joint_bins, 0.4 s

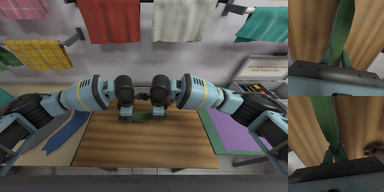R joints 99 23 -82 102 74 -95 -11, 462 -64 853, 0 -1 -100, 100 -3 0, 18. L joints 98 25 -81 104 74 -95 -14, 460 75 851, 0 1 -100, -100 1 0, 31. Torso joints 407. Base. Head 0 48. Camera 192 0 1310, 67 0 -74, 0 -100 0

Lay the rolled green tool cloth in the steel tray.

128 128 128 127 128 128 128 37 128 128 128 127 128 128 127 69 128 130 130 128 128 128
